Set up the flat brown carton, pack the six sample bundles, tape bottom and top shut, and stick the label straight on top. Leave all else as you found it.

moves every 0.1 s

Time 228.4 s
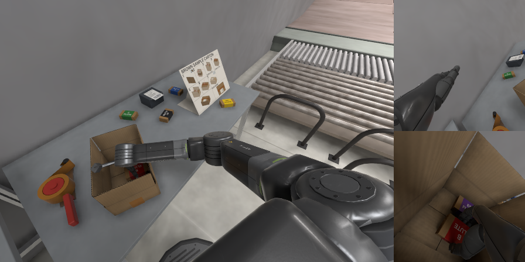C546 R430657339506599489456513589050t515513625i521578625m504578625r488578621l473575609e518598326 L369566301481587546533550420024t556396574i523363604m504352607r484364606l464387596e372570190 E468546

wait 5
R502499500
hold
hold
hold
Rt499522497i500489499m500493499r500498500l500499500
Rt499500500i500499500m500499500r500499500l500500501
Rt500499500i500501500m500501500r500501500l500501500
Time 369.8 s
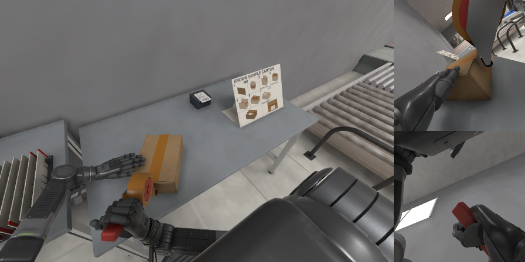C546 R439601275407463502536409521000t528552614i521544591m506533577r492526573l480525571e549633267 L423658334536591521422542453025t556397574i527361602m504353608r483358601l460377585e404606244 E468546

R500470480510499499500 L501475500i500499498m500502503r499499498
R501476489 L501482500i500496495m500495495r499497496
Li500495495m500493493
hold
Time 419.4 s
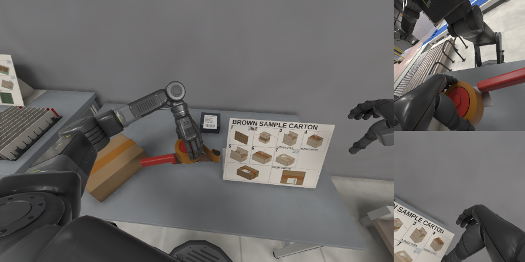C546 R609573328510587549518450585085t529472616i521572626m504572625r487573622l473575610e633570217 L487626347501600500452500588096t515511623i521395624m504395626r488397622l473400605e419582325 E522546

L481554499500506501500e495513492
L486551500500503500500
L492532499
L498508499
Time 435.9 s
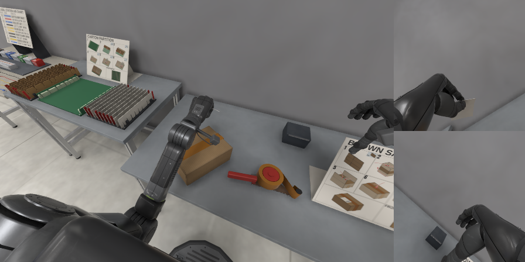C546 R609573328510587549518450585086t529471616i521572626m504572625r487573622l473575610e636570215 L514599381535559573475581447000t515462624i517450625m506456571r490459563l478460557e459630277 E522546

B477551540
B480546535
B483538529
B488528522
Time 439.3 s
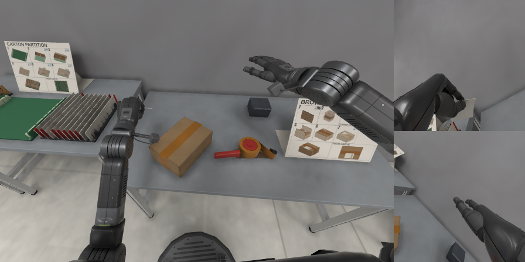C548 R552572367487587548477450584031t563599577i527642599m504649606r483643600l461621588e624569280 L443598371498559581501581441000t515462624i517450625m506456571r490459563l478460557e438630252 E495548

Rt489508496
Rt495503499i500501499m500503497
hold
R489509496499500499500 L503501501497504499500e483497505
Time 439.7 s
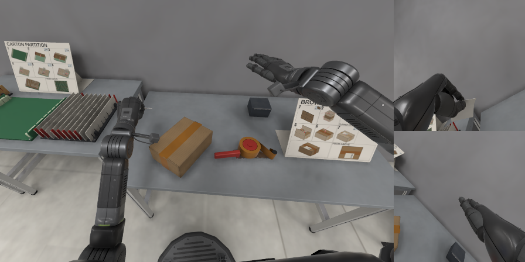C548 R552572367487587548478450584030t556604574i527643597m504654602r482645598l460622586e624569280 L444598372498559581501581441000t515462624i517450625m506456571r490459563l478460557e438630252 E495548

R473525492496500499500 L510505505491510498500e457490514
R461536489493500498500t501500500 L514508508486517496500e440481523
R457538489492500498500 L515510509483522495500
R459538489491500497500 L515510508483525493500
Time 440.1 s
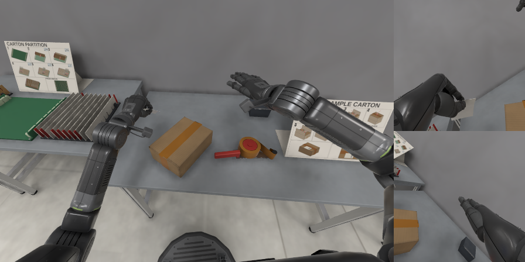C548 R537588363489591539476459588030t557603574i527643597m504654602r482645598l460622585e616577287 L451602374521573565488568427000t515462624i517450625m506456571r490459563l478460557e417623260 E495548

R461538489491500497500t499500500 L516509508484526492500
R461538489491501497500t498501500 L516509507487526490500e465466525
R460539488491501498500 L516509507491525488500e480473522
R460538488491500498500t499500500 L516510507495523486500e497484520
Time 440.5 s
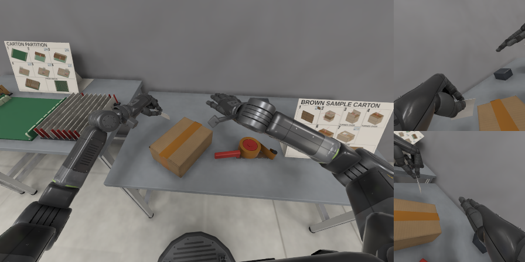C548 R520605358493596526476473593029t556604574i527643597m504654602r482645598l460622585e603588295 L460608377551577538470558424000t515462624i517450625m506456571r490459563l478460557e403610270 E495548

R461538488491500497500 L516510508498521484500e514496519
R461537488491500497500 L518510507502519482500
R461538488491500498500 L519510507505515480500
R461538488493500498500 L519510505505510482500
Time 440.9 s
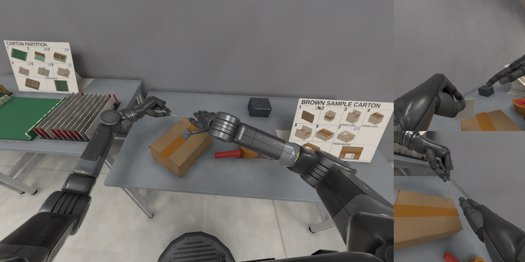C548 R503622352497599513475487596030t556603574i527643597m504654602r482645598l460622585e587596300 L468612380577558525469569435000t515462624i517450625m506456571r490459563l478460557e413610277 E495548

R462538487496500499500t500501500e466517502 L520510505504506488500
R471528490 L515507504503503494500
R487512495500500500500 L507502501
R498501498
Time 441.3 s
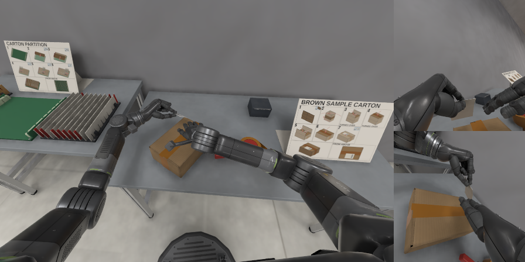C548 R494632349498599510475490596029t556604574i527643597m504654602r482645598l460622585e577602300 L473614381583551523472574438000t515462624i517450625m506456571r490459563l478460557e422611281 E495548

L501499499
hold
hold
hold
R502499500 L501498498
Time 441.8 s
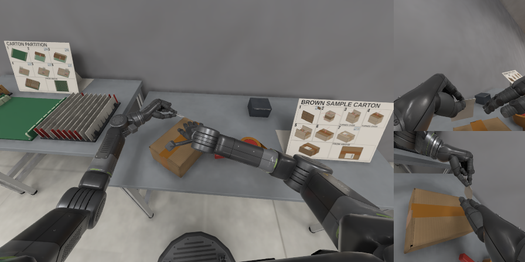C548 R494632349498599510475489596029t556604574i527643597m504654602r482645598l460622585e577602300 L473614381583551523472573438000t515462624i517450625m506456571r490459563l478460557e422611281 E495548

hold
R501499500
hold
hold
L499509495500502500500
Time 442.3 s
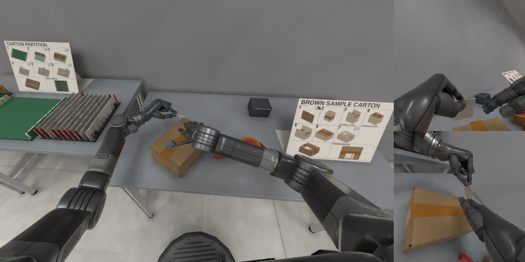C548 R494632349498599510475489596029t556604574i527643597m504654602r482645598l460622585e577602300 L473614381583551523472573438000t515462624i517450625m506456571r490459563l478460557e422611280 E495548

L497519491500504499500
L494522487500504499500
L491518485500503500500
L488518484
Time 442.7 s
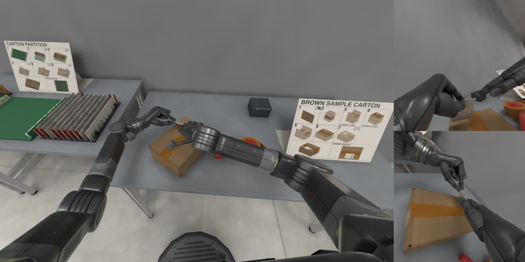C548 R494632349498599510475489596029t556604574i527643597m504654602r482645598l460622585e577601300 L471623376584551519469573439000t515462624i517450625m506456571r490459563l478460557e422613278 E495548

L487517484
L488519485
L490520486
L492520489
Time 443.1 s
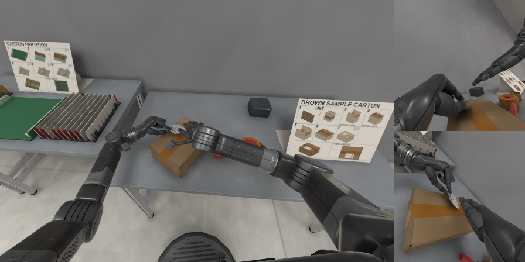C548 R494632350498599510475489596029t556604574i527643597m504654602r482645598l460622585e577601301 L466630371584551519469573440000t515462624i517450625m506456571r490459563l478460557e420616273 E495548

L494519492
R501499499 L496519493
L497516494
L499509497
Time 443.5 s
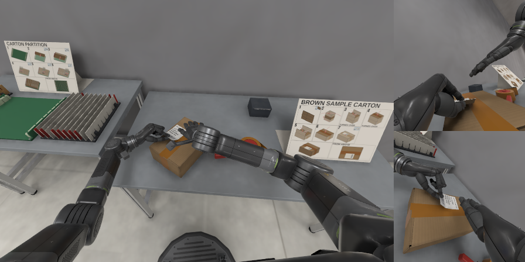C548 R494632350498599510475489596029t556604574i527643597m504654602r482645598l460623585e577601300 L464639368584551519469573439000t515462624i517450625m506456571r490459563l478460557e421617272 E495548

L500502498
hold
hold
R486511510
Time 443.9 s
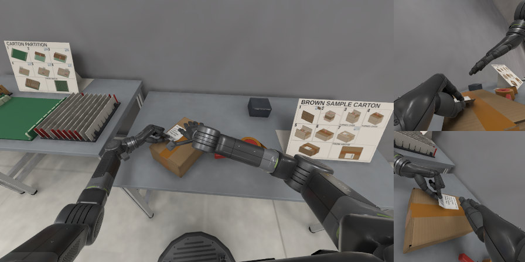C548 R494632349498599510475489596029t556604574i527643597m504654602r482645598l460622585e577602300 L463640367584551519469573439000t515462624i517450625m506456571r490459563l478460557e421617272 E495548

R473523521
R468529525
R472528522
R483526513
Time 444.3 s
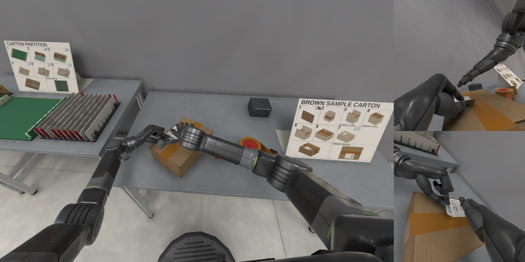C548 R483643359498600510475490596029t556604574i527643597m504654602r482645598l460622585e564604302 L464640367584551519469573439000t515462624i517450625m506456571r490459563l478460557e422617272 E495548

R494523504
R500523500e497505496
R500521499
R501513500
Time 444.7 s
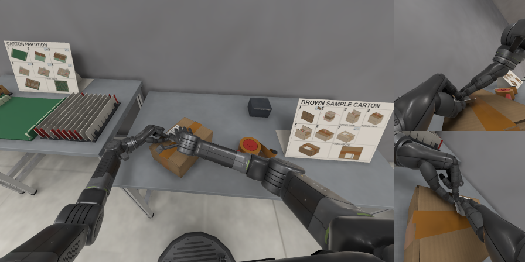C548 R481653360498599510475489596029t555604574i527643597m504655601r482645598l460622585e562606301 L463640367584551519469573439000t515462624i517450625m506456571r490459563l478460557e421617272 E495548

hold
Rm501497503r500497503
Rt501499501m501497504
Rm501496504r500498501 Lt501497499
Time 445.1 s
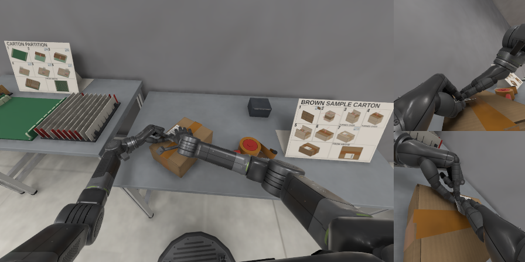C548 R481654361497599512475488596030t555605574i527644597m504655599r483644598l460622585e562606300 L463640368584551519469573439000t515462624i517450625m506456571r490459563l478460557e421617272 E495548

R501502498m500496504r500500499 Lt500499500i500499500
Rm500496505r500501498 Lt500501500
Rt502499500m500497504r500500499 Lt500501500i500498501
Rr500501500 Lt500502500i499496501
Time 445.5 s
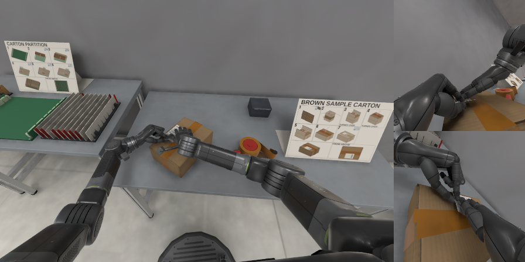C548 R481654361497599512475488596030t555604575i527644596m504655599r482645597l460622585e562607300 L463640368584551519469573439000t515464625i517452625m506456571r490459563l478460557e421617272 E495548

Rm501495506r500500501 Lt500502500
Rm501494506 Lt500505500i498490502m500500501r500500501
Rt501500500m501494507 Lt501508499i498482501m500500502r500500502l500500501
Rm501494507 Lt501509499i497479500m500500503l500500502
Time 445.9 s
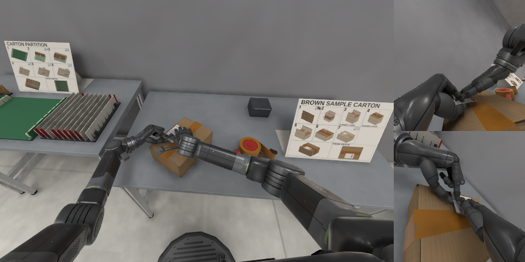C548 R481654361497599512475487596030t554604575i527644596m504655600r482645597l460623585e562607300 L463640368584551519469573439000t514468625i517450625m506456571r490459563l478460557e421617272 E495548

Rt503499500m500494507 Li498480498
Rt505498500 Lt502506500i498482499r500501501
Rt505498500m498494507 Ll501501501
Rt503499500m498493507 Li499501502r500501501
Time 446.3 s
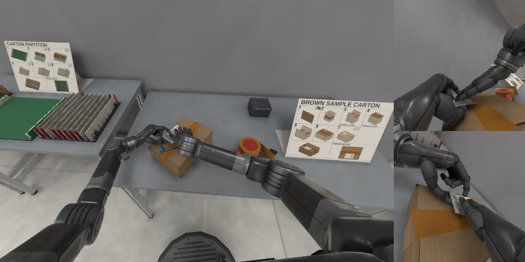C548 R480653361497599512475487596030t556604574i527643597m505655601r482645598l460623585e562607300 L463640368584551519469574440016t514473623i515427624m507456574r490460565l478460559e421617273 E495548

Rt500501500 Li500510502
Lt502503501i501511501
Li501508500m500500501
Rt501500500m499493508 Li501506499
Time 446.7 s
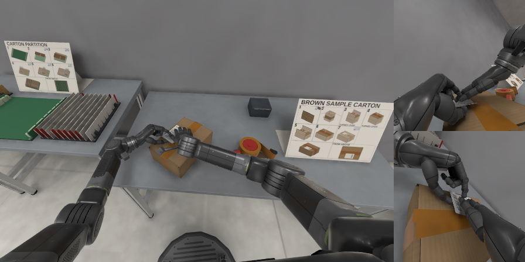C548 R481654361497599513475487596030t557603574i527644597m504654600r482645598l460622585e562607300 L463640368584551519469574440013t515474624i515435626m507457574r491460566l479461559e421617273 E495548

Lt502502501i501506499
Rt498501500m500492509 Lt502501501i501506499
Li501506499
Rt496502499m500491509
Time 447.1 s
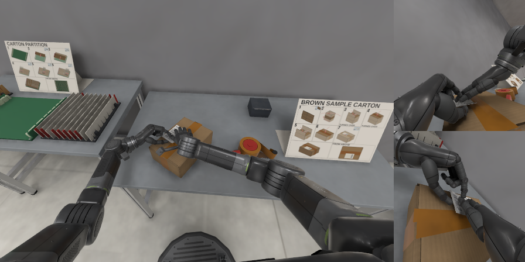C548 R481654361497599513475487596031t557603575i527644597m504655600r482645598l460622585e562607300 L463640368584551519469574440013t517474625i515437626m507456574r491460566l479461559e421617273 E495548

Lt500499500
Rm500491510 Lt499499500i500506499
Rm501491510
Rt498502498 L501500499t498498500
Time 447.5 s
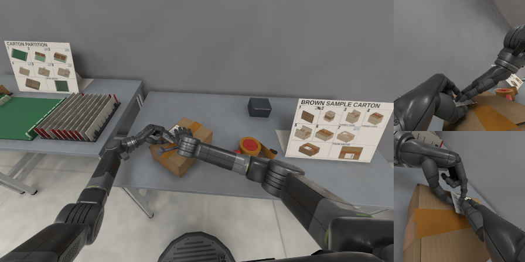C548 R481654361497599513474487596031t556603575i527644597m504655601r482645598l460622585e562607300 L463640368584551519469574440012t516474625i515438626m507456574r491460566l479461559e421617273 E495548

Rt498502498 Lt499497500i501506498
Rt497502498 L500500498t499496500i501506498
Rt497502498m501490510 L497500494t500496500i501506498
L493500490t500496500i501506498
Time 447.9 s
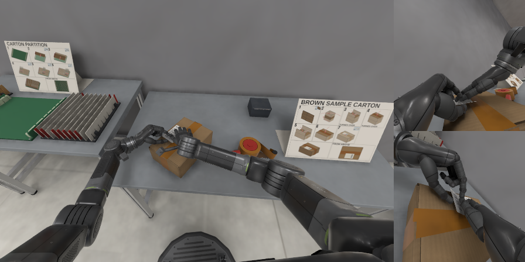C548 R481654361497599513475487596030t554604575i527644597m504654601r482645598l460622585e562607300 L462640367584551519469573439006t515469625i516440625m507456575r491460566l479461559e421618272 E495548

Rt498502498 L491500487
Rt500500499m500490510 L490497486i500499500
Rt501499501 L484489480i499496501e482505479
Rt502499501 L479482474i499495501e475505471
